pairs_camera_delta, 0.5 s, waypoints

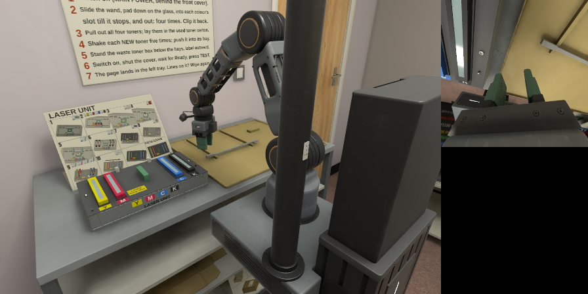R -60 -11 973, 3 92 40, 38 -38 85, 36. Base. Camera 495, -4 -91 -40

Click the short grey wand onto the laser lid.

position x=+75 y=-44 z=+94 rotation rx=-1.0 ry=-33.3 rz=-15.2 | base forward=+0 left=+0 turn_left=+0.0
